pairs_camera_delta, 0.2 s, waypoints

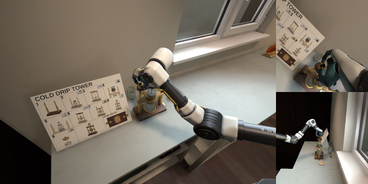R 14 -29 644, 1 72 70, -59 -56 58, 10, tips 17 29 107, 21 63 108, 6 45 63, -10 43 56, -22 42 51. Base. Camera 662, 1 -72 -69

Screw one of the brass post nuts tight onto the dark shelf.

position x=-5 y=+2 z=-1 rotation rx=-0.1 ry=+1.0 rz=+0.9 grip=-10 thumb thumb_x=+6 thumb_y=+17 thumb_z=-10 index index_x=+0 index_y=-18 index_z=-11 middle middle_x=+0 middle_y=+0 middle_z=+1 ring ring_x=+0 ring_y=+0 ring_z=+0 little little_x=+0 little_y=+0 little_z=+0 | base forward=+0 left=+0 turn_left=+0.0
